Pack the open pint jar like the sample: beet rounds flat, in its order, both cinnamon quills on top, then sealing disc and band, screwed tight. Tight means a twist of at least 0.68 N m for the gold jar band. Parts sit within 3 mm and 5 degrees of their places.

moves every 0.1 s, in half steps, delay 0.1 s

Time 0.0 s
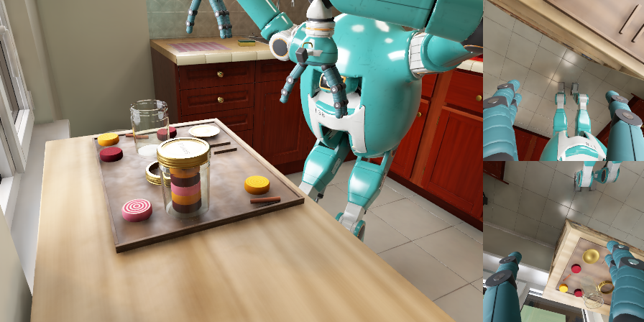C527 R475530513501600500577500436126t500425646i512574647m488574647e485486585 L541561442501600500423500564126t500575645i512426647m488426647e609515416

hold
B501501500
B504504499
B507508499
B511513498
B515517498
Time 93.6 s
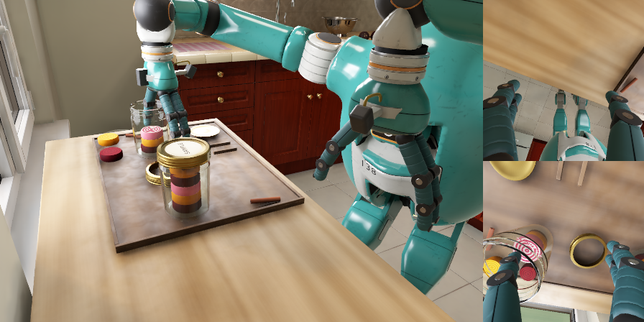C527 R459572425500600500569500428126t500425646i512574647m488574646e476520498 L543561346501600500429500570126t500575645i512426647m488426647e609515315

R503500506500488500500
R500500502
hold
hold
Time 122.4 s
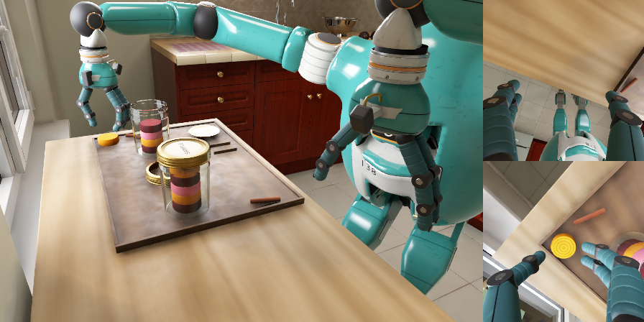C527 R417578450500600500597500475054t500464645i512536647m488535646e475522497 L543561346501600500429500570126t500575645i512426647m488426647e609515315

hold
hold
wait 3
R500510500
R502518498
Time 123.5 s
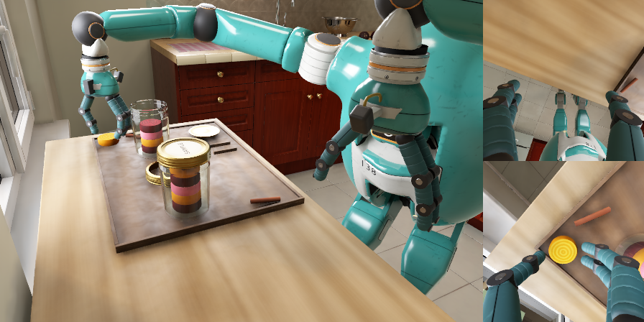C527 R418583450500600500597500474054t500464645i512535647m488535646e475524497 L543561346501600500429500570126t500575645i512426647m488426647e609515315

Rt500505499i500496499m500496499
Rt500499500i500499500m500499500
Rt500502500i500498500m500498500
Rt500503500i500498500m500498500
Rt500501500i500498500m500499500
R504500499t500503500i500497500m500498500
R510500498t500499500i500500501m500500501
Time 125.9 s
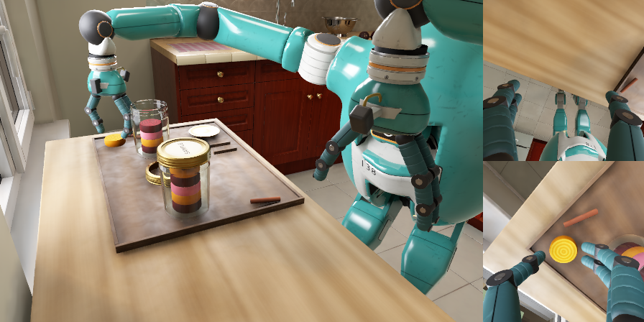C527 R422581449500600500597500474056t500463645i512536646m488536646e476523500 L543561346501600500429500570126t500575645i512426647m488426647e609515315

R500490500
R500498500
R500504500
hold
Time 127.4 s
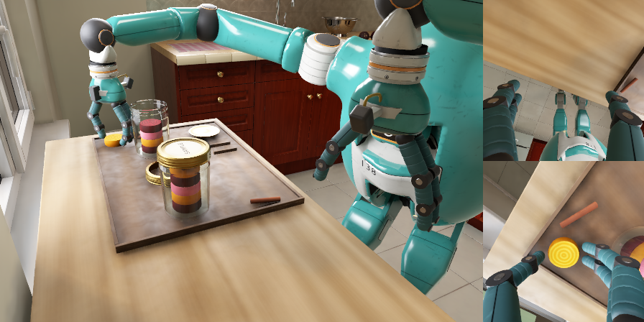C527 R422586448500600500593500462055t500463645i512536646m488536646e476524500 L543561346501600500429500570126t500575645i512426647m488426647e609515315

Rt500510498i500492499m500492499
Rt500496501i500502501m500502501
Rt500503501i500497501m500497501
Rt500503500i500498500m500498500
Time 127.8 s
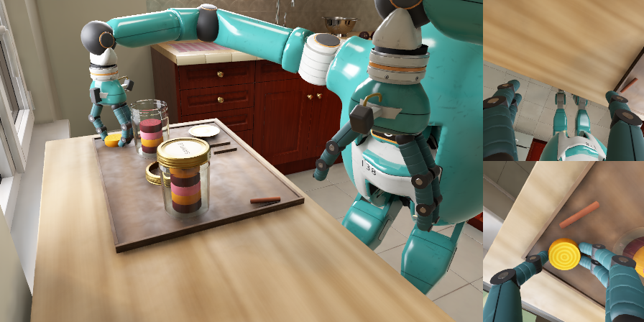C527 R422587448500600500593500462046t500468645i512531647m488531646e476524500 L543561346501600500429500570126t500575645i512426647m488426647e609515315

Rt500515497i500489498m500489498
Rt500523492i500482495m500482495
Rt500524491i500480494m500481494
Rt500523492m500481495
Rt500520493i500482495m500483495
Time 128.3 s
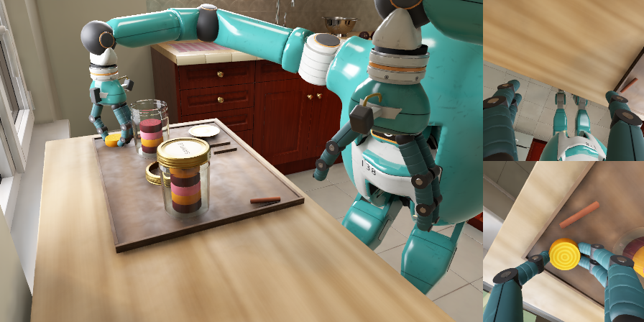C527 R422587448500600500593500462037t500473644i512528646m488528646e476524500 L543561346501600500429500570126t500575645i512426647m488426647e609515315

Rt500519494i500483496m500484496
Rt500518494i500484496m500485496
R500496500t500517495i500485497m500486497
R500482500
R500462500500500498500t500516495i500486497
R502440500497500496500m500487497
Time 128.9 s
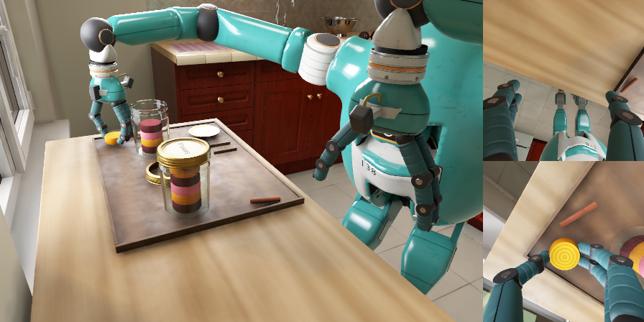C527 R422584448500600500593500462038t500473645i512528646m488528646e476524500 L543561346501600500429500570126t500575645i512426647m488426647e609515315

R504424499497500494500m500488497e500478490
R508412497499500494500t500515496i500487497
R515404491499500492500i500488497
R526408487497500492500
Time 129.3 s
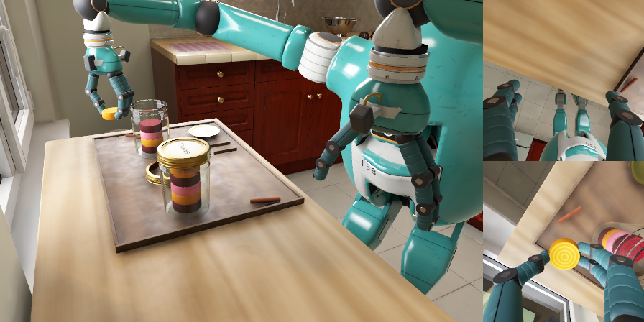C527 R423567448504600498593496462038t500473645i512528646m488528646e477520498 L543561346501600500429500570126t500575645i512426647m488426647e609515315

R539414483497500492500t500515496m500489498
R556430475499500492500
R571450467499500492500
R575480466497500494500
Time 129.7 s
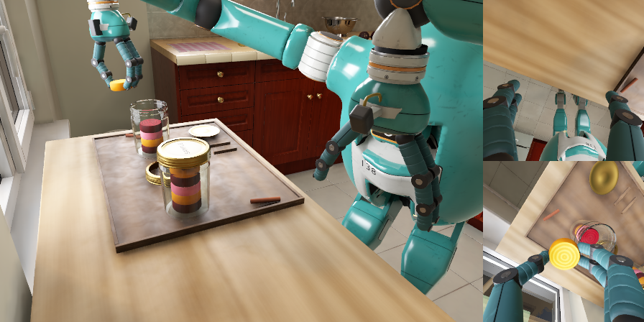C527 R434550443509599496592490463038t500472645i512528646m488528646e477516496 L543561346501600500429500570126t500575645i512426647m488426647e609515315

R570504469497500494500t500513496i500489497
R553520476499500494500m500490497
R532526484
R517524491497500496500
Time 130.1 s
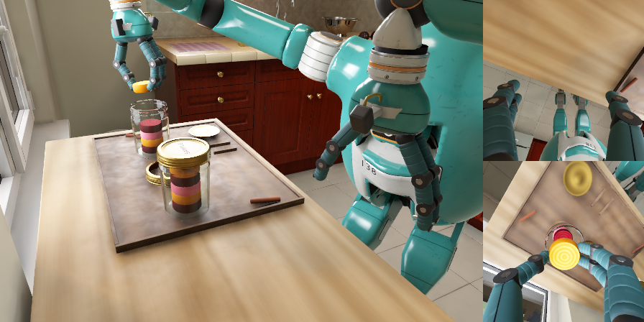C527 R447551438513599495592487463038t500472645i512528646m488528646e478516500 L543561346501600500429500570126t500575645i512426647m488426647e609515315

R506518497
R500510500
hold
hold
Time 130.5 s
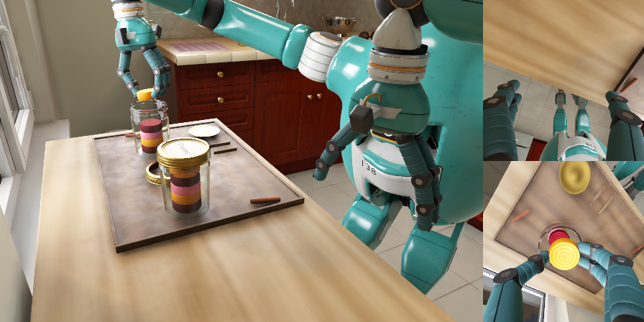C527 R449554437514599494592485463038t500472645i512528646m488528646e479517501 L543561346501600500429500570126t500575645i512426647m488426647e609515315

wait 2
R498506502
R494512503
R496512501
hold
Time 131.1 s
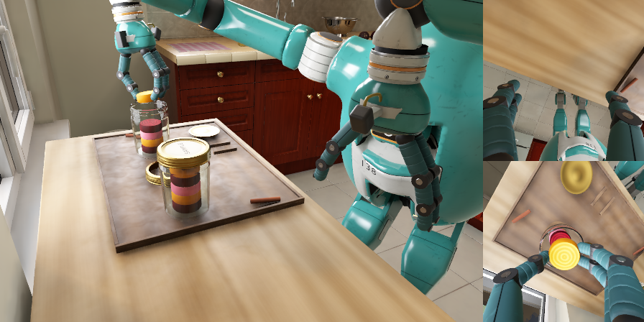C527 R448556437514599494592485463038t500472645i512528646m488528646e479517502 L543561346501600500429500570126t500575645i512426647m488426647e609515315

hold
R500500500t500511497i500491498m500492498
Rt500504499i500497499m500497499
Rt500499500i500501500m500501500
Rt500498500i500502500m500502500
Rt500497500i500503500m500503500
Rt500496500i500504500m500504500
Rt500491500i500508500m500508500
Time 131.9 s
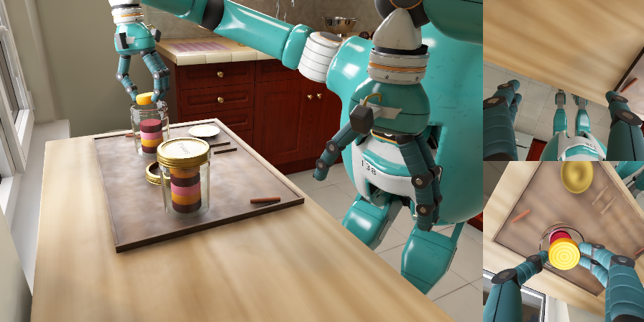C527 R448556437514599494592485463044t500469645i512531647m488530646e479517502 L543561346501600500429500570126t500575645i512426647m488426647e609515315

hold
Ri500505500m500505500
Rt500498500
hold
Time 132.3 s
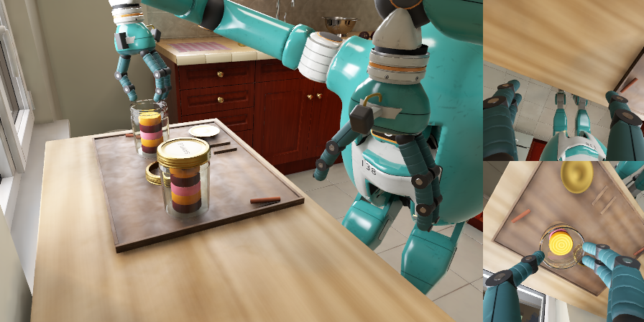C527 R448556437514599494592485463059t500461645i512538647m488538646e479517502 L543561346501600500429500570126t500575645i512426647m488426647e609515315

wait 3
R500476500
R500456500
R500466500
hold
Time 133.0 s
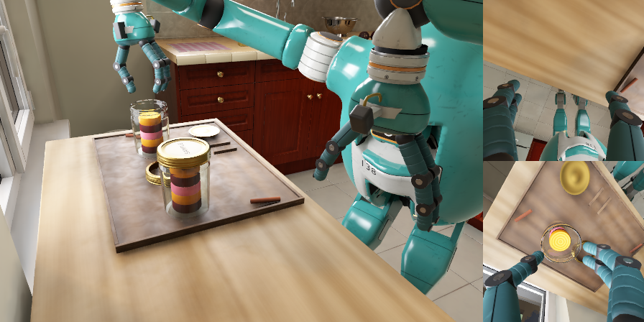C527 R448550437514599494592485463059t500461645i512538647m488538646e478517500 L543561346501600500429500570126t500575645i512426647m488426647e609515315

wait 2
Rt500498501i500502501m500502501
Rt500489503i500511502m500511502
Rt500477503i500519502m500523502
Rt500472501i500529500m500527501
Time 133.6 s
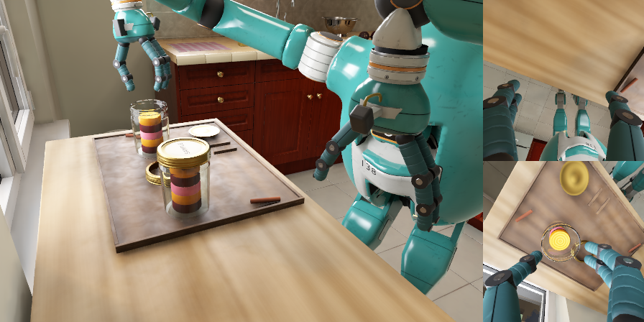C527 R448550437514599494592485463071t500455647i512543648m488543648e478516500 L543561346501600500429500570126t500575645i512426647m488426647e609515315

Rt500477498i500527498m500526498
Rt500486498
Rt500490497m500509498
hold
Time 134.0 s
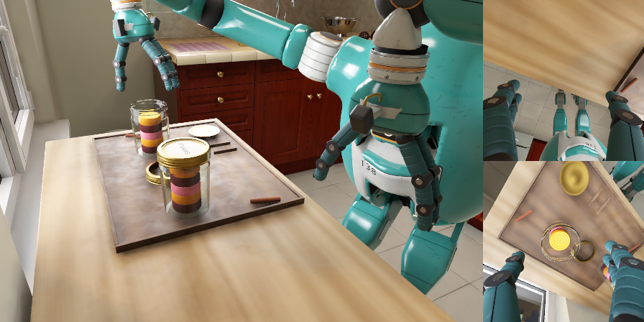C527 R448550437514599494592485463126t500428647i512572647m488572647e478516500 L543561346501600500429500570126t500575645i512426647m488426647e609515315

Rt500497499
R507494495500502500500t500509500i500492500m500491500
R518486487t500513500i500488500m500488500
R534486475500510502500t500512500i500489500m500488500e501490496
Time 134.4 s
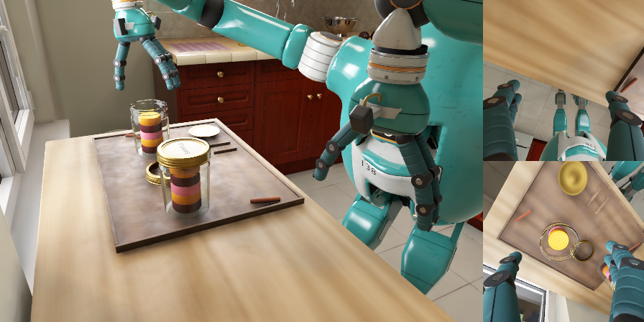C527 R449549436514599494591485462123t500429646i512569647m488569647e478516500 L543561346501600500429500570126t500575645i512426647m488426647e609515315

R556498461503520504500t500509499i500490499m500489499e504488499
R572508448503530504500t500507500i500489500m500489500
R581516440503534504500t500506500i500489500m500488500
R583522440503536504500t500506500i500488500m500488500
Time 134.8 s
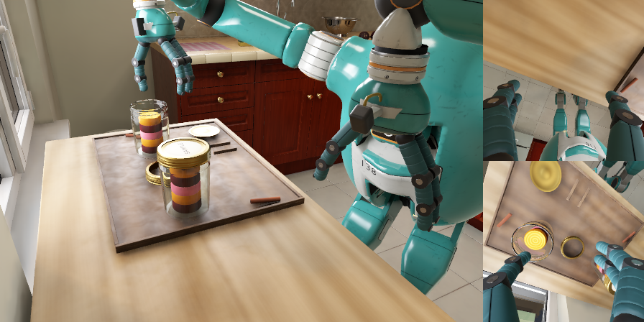C527 R462549427510599494584488447096t500441646i512555647m488555647e479514499 L543561346501600500429500570126t500575645i512426647m488426647e609515315

R584526438503536504500t500507500i500490500m500495500
R584528438503536504500t500507500i500496500m500495500
R583530440503536504500t500508500i500497500m500497500e489490449
R583532440502536502500t500499500i500498500e489488441
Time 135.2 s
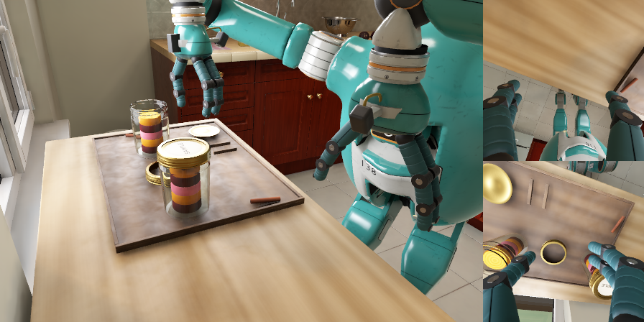C527 R481555414504600495567493426080t500449646i512546647m488547647e476514492 L543561346501600500429500570126t500575645i512426647m488426647e609515315

R583534440502536502500t500507500i500490499m500490499e490490433
R581540440504538501500t500503500i500499500m500499500e491492420
R577544441504538501500t500502500i500499500m500499500
R572550448504534501500t500509499i500496500m500495500
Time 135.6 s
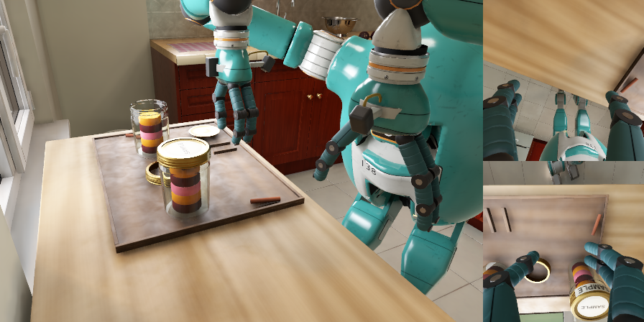C527 R499563401501600498544497410070t500454646i512541646m488541646e474511476 L543561346501600500429501570126t500575645i512426647m488426647e609515315

R561554456502532502500t500501500i500502500m500502500
R543552468502526500500t500504500i500498500m500498500
R525550481502518500500t500497500i500504500m500505500
R511540492500510500500i500503500
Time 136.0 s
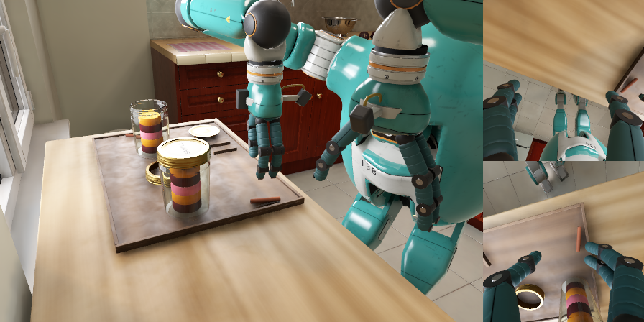C527 R511575393500600500524501403066t500457646i512541647m488541646e474513459 L543561346501600500429500570126t500575645i512426647m488426647e609515315

R506526497
R502512500e500500500
Re501494504
hold
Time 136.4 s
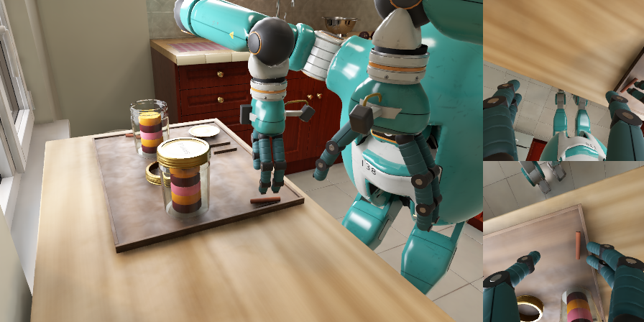C527 R512580393500600500521500402071t500455645i512543647m488544646e474515457 L543561346501600500429500570126t500575645i512426647m488426647e609515315

hold
hold
hold
R496510509
R493520518
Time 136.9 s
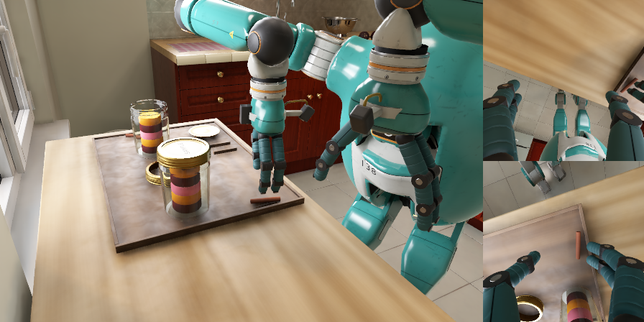C527 R512580393500600500521500402071t500455645i512543647m488544646e474515457 L543561346501600500429500570126t500575645i512426647m488426647e609515315

R497524515
R499522506
R500516500
R500510500
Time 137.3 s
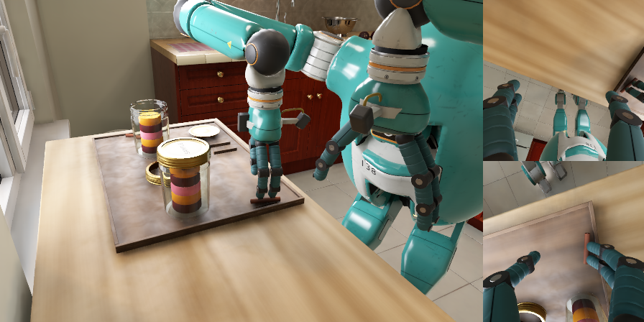C527 R511585395500600500521500402071t500455645i512543647m488544646e473517459 L543561346501600500429500570126t500575645i512426647m488426647e609515315

R499506504
R498504513
R495504519
R494504523
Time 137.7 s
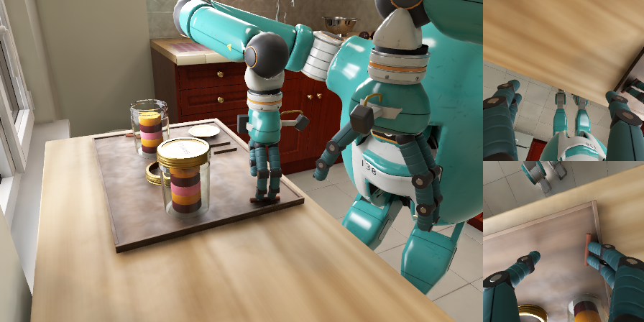C527 R511586397500600500521500402072t500455645i512545646m488545646e473517460 L543561346501600500429500570126t500575645i512426647m488426647e609515315

R495504527
R497504527
R495504527m500499500
R495504525i500498500
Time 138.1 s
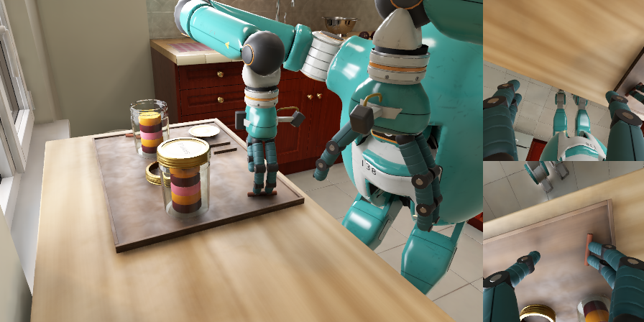C527 R510586402500600499521499402073t500455645i512546646m488545646e472518466 L543561346501600500429500570126t500575645i512426647m488426647e609515315

R496504521i500497501m500498501
R497502517
R498494511i500496501
R499488504
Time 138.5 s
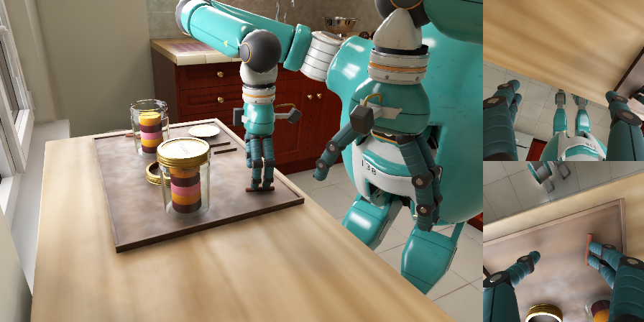C527 R509585406500600499521499402073t500455645i512545647m488545647e472518471 L543561346501600500429500570126t500575645i512426647m488426647e609515315

R500488500
Ri500500499m500500499
Ri500501499
hold
R499498496t500503496i500497495m500497495
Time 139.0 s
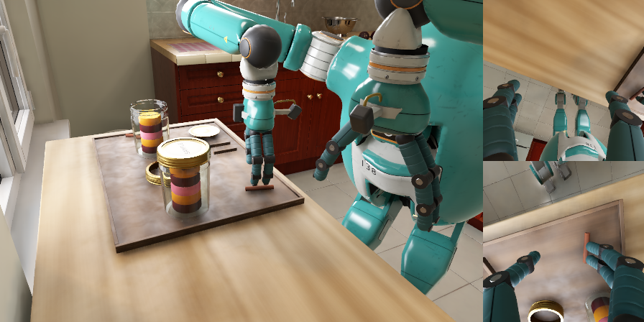C527 R509584406500600500521500402070t500455645i512542647m488543647e472517471 L543561346501600500429500570126t500575645i512426647m488426647e609515315

R498492476t500508491i500489484m500489484
R496488456t500511485i500489485m500489485
R496496454t500511487i500490489m500490489e504494457
R495506462t500508492i500490496m500490496
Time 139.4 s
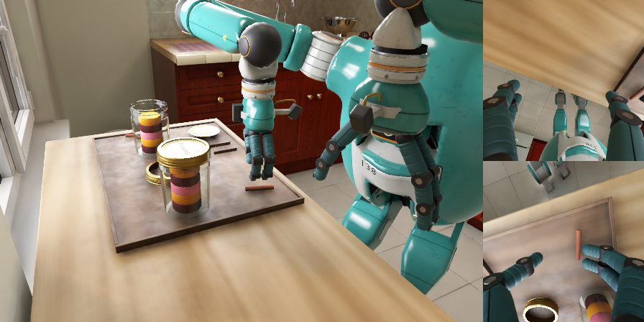C527 R508582401500600500521500402053t500463638i512533634m488533634e472517466 L543561346501600500429500570126t500575645i512426647m488426647e609515315

R498510476i500490499m500490499
R498512490t500503499i500495500m500495500
Rt500504500i500495500m500495500
Rt500506500m500497500
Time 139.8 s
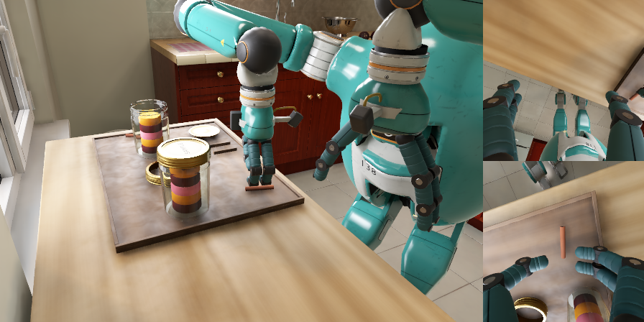C527 R507584396500600500521500402035t500471629i512523631m488523631e473517461 L543561346501600500429500570126t500575645i512426647m488426647e609515315

Rt500504500i500499500m500499500
Rt500507498i500496498m500496498
Rt500504500i500497500m500497500
hold
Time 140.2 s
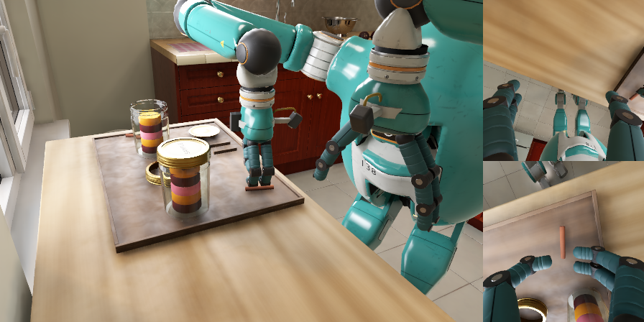C527 R507584396500600500521500402027t500476629i512521630m488521630e473517461 L543561346501600500429500570126t500575645i512426647m488426647e609515315

Rt500499500i500499500m500500501
Rt500505498i500495498m500495498
Rt500502500i500499500m500499500
Rt500502499i500498499m500497499
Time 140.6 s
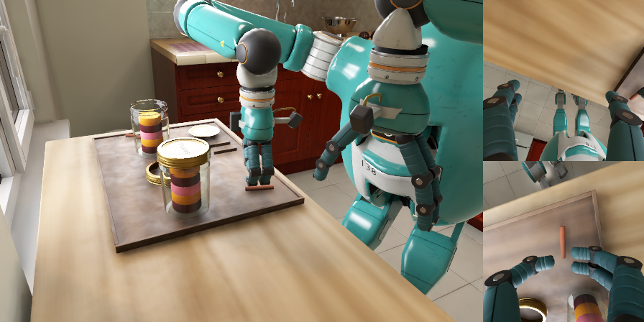C527 R507584396500600500521500402019t500481628i512516629m488517630e473517461 L543561346501600500429500570126t500575645i512426647m488426647e609515315

Rt500499501i500502501m500502501
Rt500499501
hold
R500502500t500500501m500500501
R500510500500504500500t500501500i500500501
R502520500500506500500t500501500m500499500
R502526500t500501500
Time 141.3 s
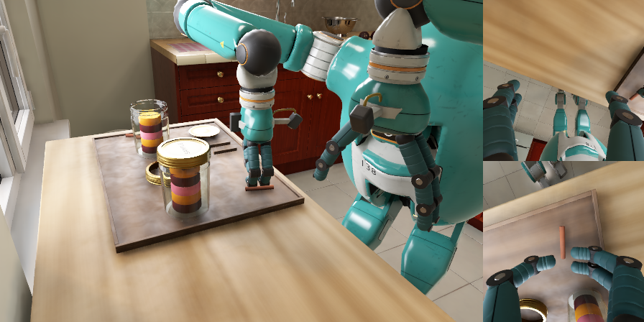C527 R507585396500600500520500402019t500481629i512518630m488518631e473517461 L543561346501600500429500570126t500575645i512426647m488426647e609515315

R500528500t500503501i500497500m500498500
R500522500t500502499i500498499m500498499
R500514500t500502500i500498500m500498500
R500506500t500501499i500498499m500498499
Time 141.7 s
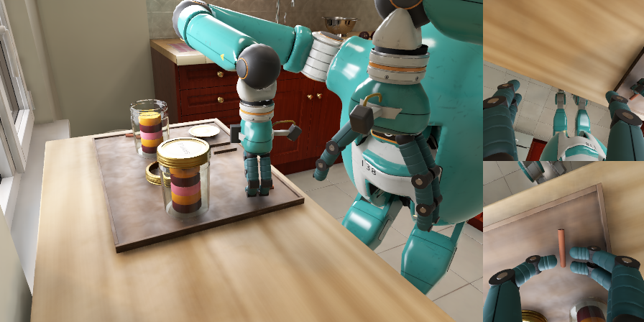C527 R508590396500600500518500402016t500483630i512516631m488516631e472520460 L543561346501600500429500570126t500575645i512426647m488426647e609515315

Rt500499500i500500501m500500501
Rt500501499i500498499m500499499
Rt500502500i500497500m500497500
Rt500504501i500495500m500495500
Rt500504501i500495500
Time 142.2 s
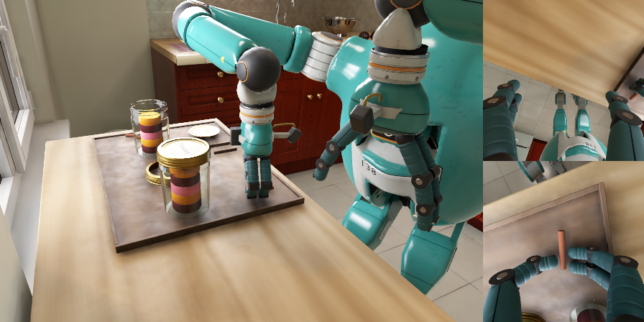C527 R508591396500600500518500402013t500484629i512514630m488514630e472520460 L543561346501600500429500570126t500575645i512426647m488426647e609515315

Rt500504500i500495500m500496500
Rt500504500i500495500m500495500
Rt500499500i500500499m500495500
Rt500500499i500499499m500499499
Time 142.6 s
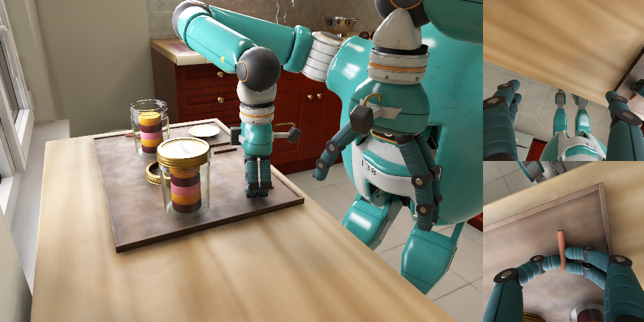C527 R508591396500600500518500402005t500488630i512510631m488510631e472520460 L543561346501600500429500570126t500575645i512426647m488426647e609515315

Rt500502497i500498498m500499498
hold
Rt500504498i500497499m500499499
hold
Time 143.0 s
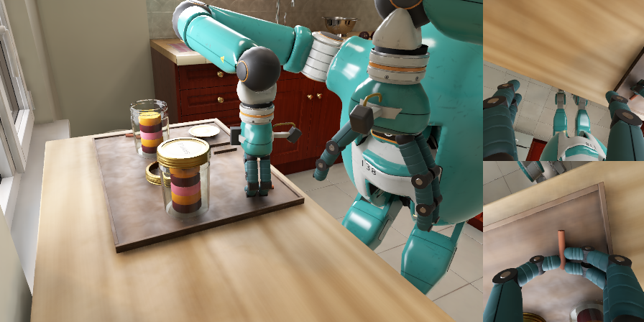C527 R508591396500600500518500402004t500488628i512509630m488509630e472520460 L543561346501600500429500570126t500575645i512426647m488426647e609515315

Rt500503500
hold
hold
R493486505t500502499
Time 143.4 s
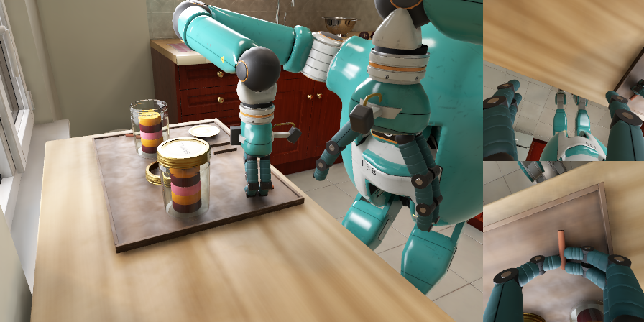C527 R508591396500600500518500402003t500488629i512509630m488509630e472520460 L543561346501600500429500570126t500575645i512426647m488426647e609515315

R482468511500498502500
R466454525499494508500
R452448535497492515500
R439444544497488517500
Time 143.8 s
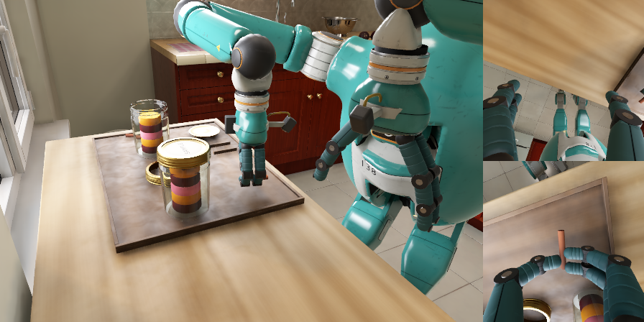C527 R503585398497600500520500402003t500488629i512509630m488509630e472518465 L543561346501600500429500570126t500575645i512426647m488426647e609515315

R432444549497486519500e510480577
R426444552495488519500e516480587
R427446554495488519500
R427448554495486519500
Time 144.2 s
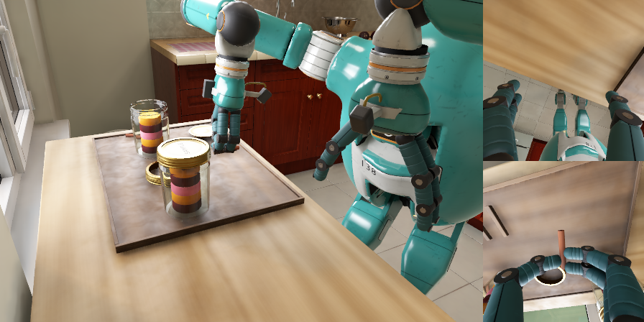C527 R488573408484599495529500404003t500488629i512509630m488509630e474513482 L543561346501600500429500570126t500575645i512426647m488426647e609515315

R425448555495486519500
R423450555493486520500
R423454555493486520500
R423456557493488520500
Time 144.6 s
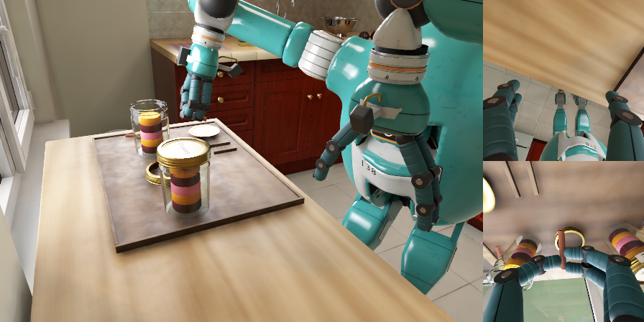C527 R471561420471595488540500408003t500488629i512509630m488509630e480514501 L543561346501600500429500570126t500575645i512426647m488426647e609515315

R425460555493488518500
R426466552493488516500
R433476547493488516500
R448492538494492511500
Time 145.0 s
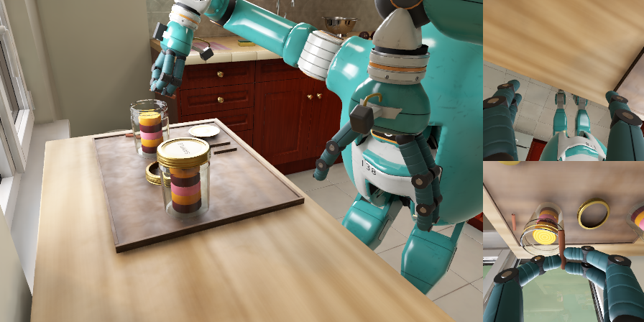C527 R454552431461590479548500412003t500488629i512509630m488509630e487516516 L543561346501600500429500570126t500575645i512426647m488426647e609515315

R462508527497496507500
R480516514499498504500
R492514503
R500508500
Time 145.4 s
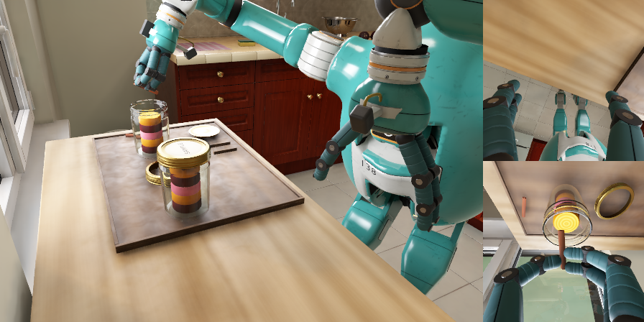C527 R445553437457586474552500415003t500488629i512509630m488509630e492518522 L543561346501600500429500570126t500575645i512426647m488426647e609515315

hold
hold
hold
hold
R502514500
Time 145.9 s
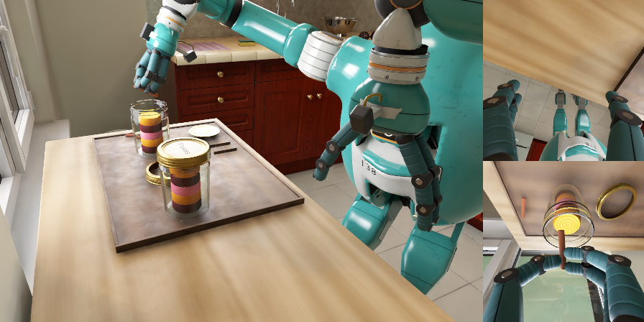C527 R445554437457586474552500415003t500488629i512509630m488509630e492518523 L543561346501600500429500570126t500575645i512426647m488426647e609515315

R504526497
R504532499i500497498m500499500
R502530500
R500524500
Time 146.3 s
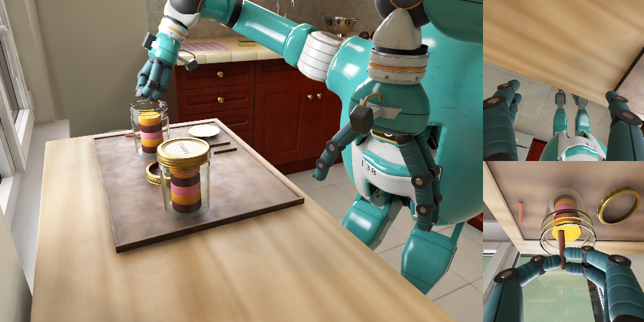C527 R446559437457586474552500415003t500488629i512509630m488509630e493518523 L543561346501600500429500570126t500575645i512426647m488426647e609515315

R498516500
R500508500e498508500
R500504500
Rt500501500i500499500m500499500
